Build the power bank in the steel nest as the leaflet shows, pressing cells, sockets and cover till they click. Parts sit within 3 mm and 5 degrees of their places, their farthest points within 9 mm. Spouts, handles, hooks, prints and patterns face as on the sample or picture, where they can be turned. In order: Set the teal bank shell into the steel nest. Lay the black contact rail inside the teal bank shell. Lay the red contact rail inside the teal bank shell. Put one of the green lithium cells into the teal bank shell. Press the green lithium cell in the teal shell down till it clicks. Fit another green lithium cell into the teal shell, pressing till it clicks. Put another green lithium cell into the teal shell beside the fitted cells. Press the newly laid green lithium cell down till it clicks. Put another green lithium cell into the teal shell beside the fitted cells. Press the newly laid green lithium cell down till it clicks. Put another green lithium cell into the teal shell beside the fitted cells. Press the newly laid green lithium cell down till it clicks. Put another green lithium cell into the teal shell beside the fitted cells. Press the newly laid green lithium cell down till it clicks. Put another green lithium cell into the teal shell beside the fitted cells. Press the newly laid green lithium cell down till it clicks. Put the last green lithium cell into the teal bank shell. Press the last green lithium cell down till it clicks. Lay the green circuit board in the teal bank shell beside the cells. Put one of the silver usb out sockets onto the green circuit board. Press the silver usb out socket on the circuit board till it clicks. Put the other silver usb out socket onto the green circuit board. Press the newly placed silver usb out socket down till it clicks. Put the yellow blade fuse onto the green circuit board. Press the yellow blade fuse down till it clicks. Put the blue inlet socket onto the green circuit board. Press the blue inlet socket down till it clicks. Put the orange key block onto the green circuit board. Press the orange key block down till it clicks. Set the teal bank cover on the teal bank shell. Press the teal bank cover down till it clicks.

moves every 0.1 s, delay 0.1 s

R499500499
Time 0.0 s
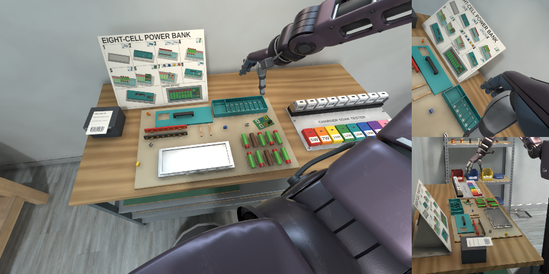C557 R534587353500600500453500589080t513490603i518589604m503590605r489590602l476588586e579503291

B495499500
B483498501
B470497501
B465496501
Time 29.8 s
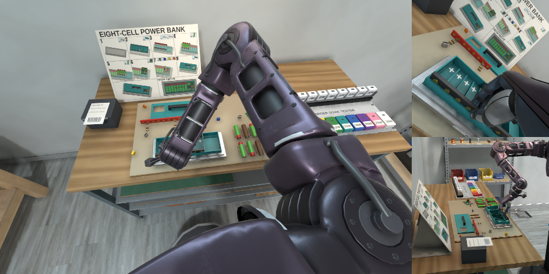C557 R476639322501600503488497599001t512532605i520546605m506546605r491536547l482535543e518551329

R500501499
hold
hold
hold
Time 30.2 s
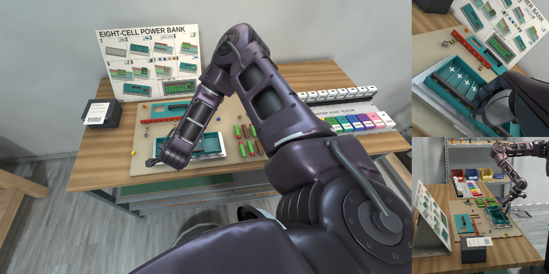C557 R477640322501600503488497599001t512532605i520546605m506546605r491536547l482535543e518552329

Rt501508497i499496498m499496498
Rt499500500i500499500m500499500
Rt500498500i500502500m500502500
Rt500496500i500504500m500504500
Rt500496500i500505500m500505500
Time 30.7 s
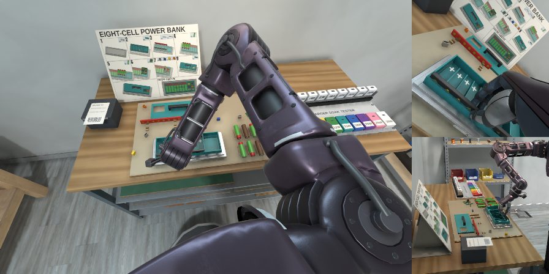C557 R477640322501600503488497599005t512530605i520548606m506548606r491536547l482535543e518552329

Ri500503500m500503500
Rr500499503l500499501
Rl500498505
Rr500499506l500499504
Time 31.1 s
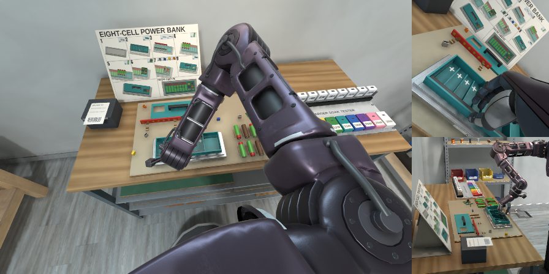C557 R477640322501600503488497599012t512527605i520551605m506552605r491535548l482534544e518552329

Rr500499504
Rr500500503l500500501
Rr500500502l500500501
hold
R499498499t500498500i500503500m499503500l501500501
R498492501r500500501l501500501
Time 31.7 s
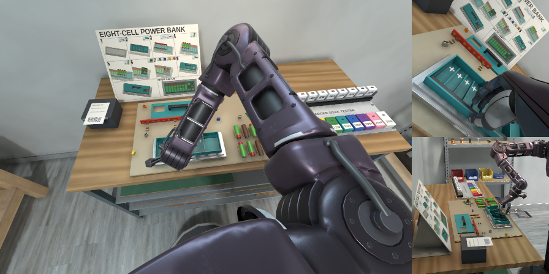C557 R477640322501600503488497599012t512527605i520551605m506551605r491534554l481533548e518552329

R496486506
R488487519l500500501e502484500
R481493533r500499501e499488499
R474497543499500500500e497491499
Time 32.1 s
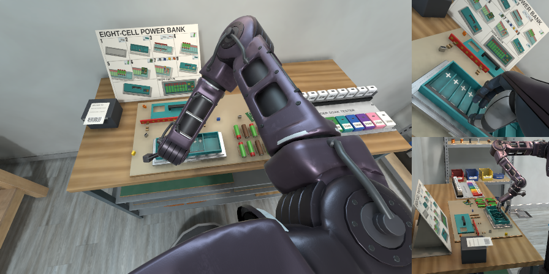C557 R474635327501600503488497599017t512525605i520554605m505554605r491534555l482533549e518547329

R472498546e499502500
R471498547499499501500e505516502
R473500547e504523502
R474500548
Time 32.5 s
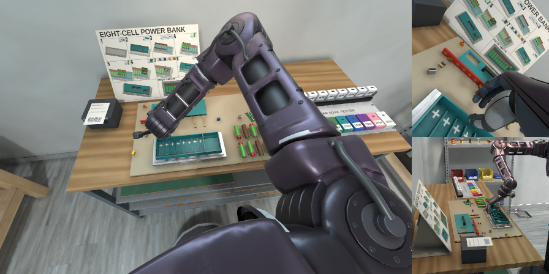C557 R464635343501600501487499599017t512525605i520554605m505554605r491533556l482533549e519549329

R473501547500500501500e489522497
R475506541e484522495
R481514532e481522493
R488517519500500500500
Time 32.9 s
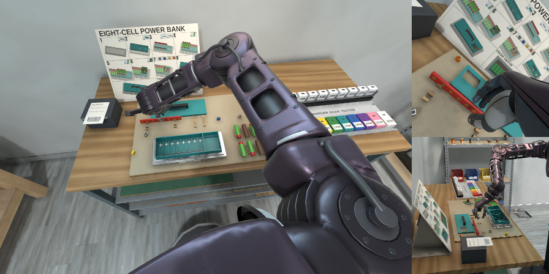C557 R454636361501600500487500599017t512525605i520554605m505554605r491533556l482533549e515557328

R495517507
R499512500
hold
hold
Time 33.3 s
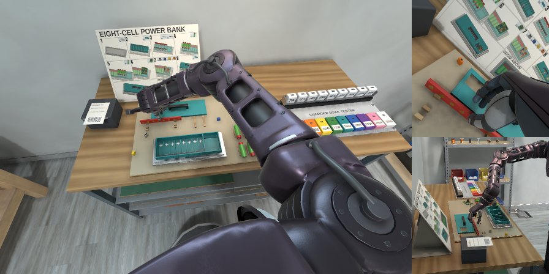C557 R451642367501600500487500599017t512525605i520554605m505554605r491533556l482533549e510563326

hold
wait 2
R500504499
R500509499
R500511499
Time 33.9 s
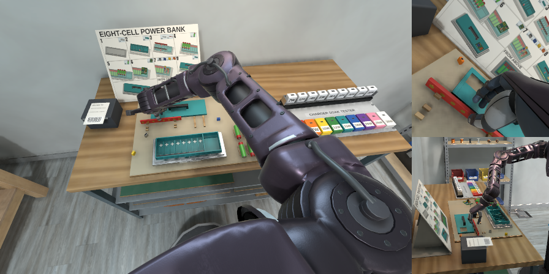C557 R451643367501600500487500599017t512525605i520554605m505554605r491533556l482533549e510564326

R500509499
hold
R500501499
hold
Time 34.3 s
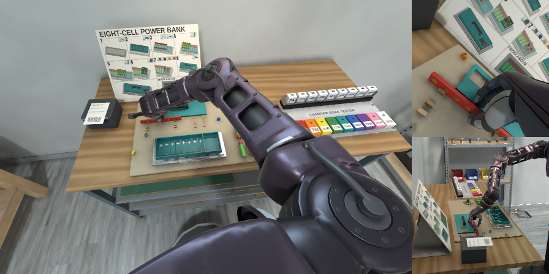C557 R451647366501600500487500599017t512525605i520554605m505554605r491533556l482533549e509567325

hold
Rt501507500i500495500m500495500l501499501
hold
Rt500507500i500494500m500495500
Rt500506500i500494500m500494500
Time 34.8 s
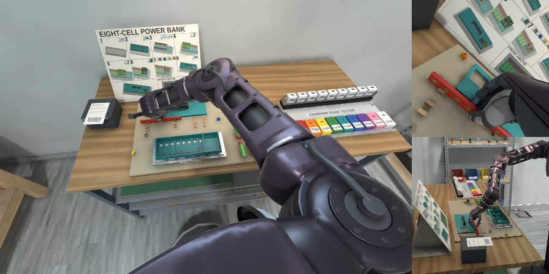C557 R451647367501600500487500599007t513530605i520550606m505550606r491533556l482533550e509567325

Rt500506500i500494500m500495500
Rt500503499i500498499m500498499
Rt501509496i499497498m500498498r500500499l500500499
Rt501515494i498494497m500495497r500500497l500500498
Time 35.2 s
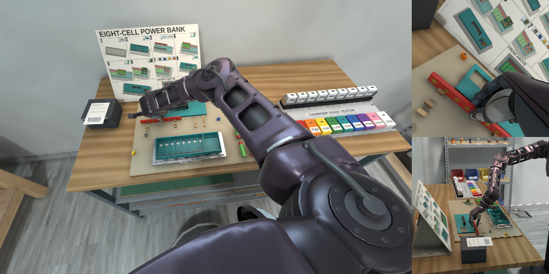C557 R451647367501600500487500599003t513531606i521547606m505548606r491533556l482532550e509567325

Rt502518493i498492497m500493496
Rt502516494l501500498
Rr500500498l501501498
Rr500500498
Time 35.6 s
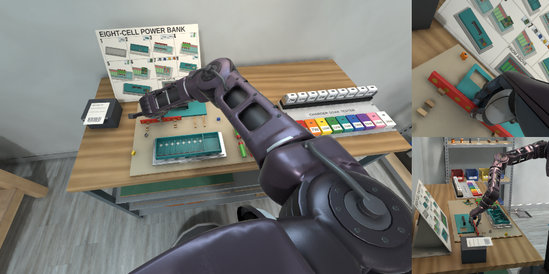C557 R451647367501600500487500599001t513533605i520547606m506548605r492533553l483533547e509567325

Rr500500498l500500498
hold
R499495499r500500498l500500498
R499487499
R502476496
R507465491r500501498l500501499e516470508
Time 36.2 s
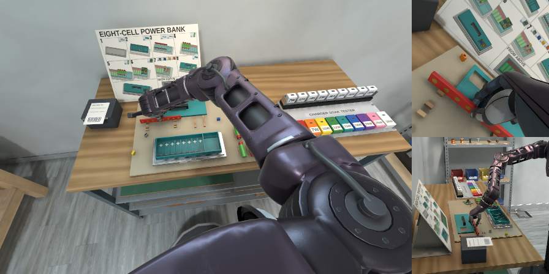C557 R451645367500600500487500599001t513533605i520547606m506548605r492533550l482533545e509565325

R514464482
R524474471500500499500
R532487462500500498500
R535495459500500497500r500501499l500501499e528487505
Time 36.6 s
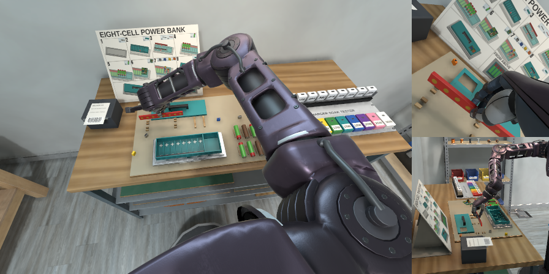C557 R456633361501600501487499599001t513533605i520547606m506548605r492534548l482534544e518555329

R535498459500500497500
R533500461
R527502467500500498500
R517506478e508501501
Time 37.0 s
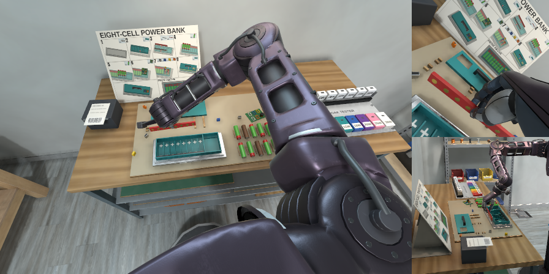C557 R470632345503600501487499599001t513533605i520547606m506548605r492535548l482535543e528552330

R508507488
hold
R500501498
hold
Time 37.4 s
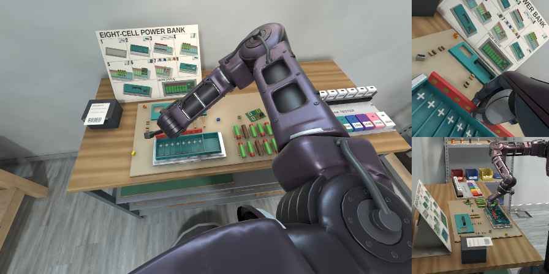C557 R475634340505600501487500599001t513533605i520547606m506548605r492535547l482535543e530553330

hold
R500502498501501501500
R501505497503501502500
R501508498m499493497r500501499
R501510499502500501500
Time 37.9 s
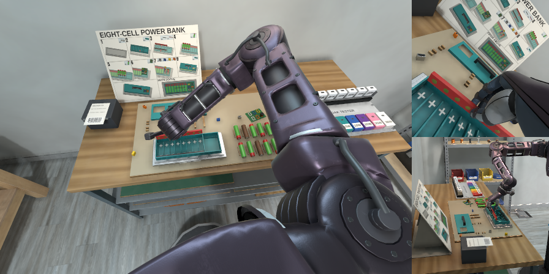C557 R475635339503600503488498599001t513533605i520547606m506548605r492535547l482535543e530554330

R499507499501500500500
R498503499
R497501498
R496500498
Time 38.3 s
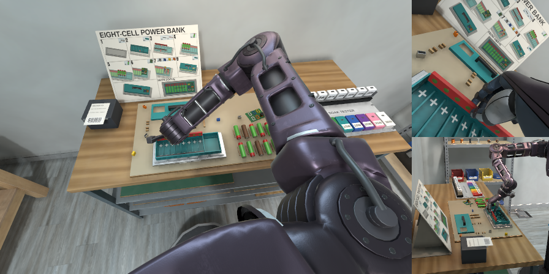C557 R475638339503600504488496599001t513533605i520547606m505548605r492536547l482535543e530556330

R497500498500500501500
R499501499500500502500
R500502499500500503500
R500503500500500503500
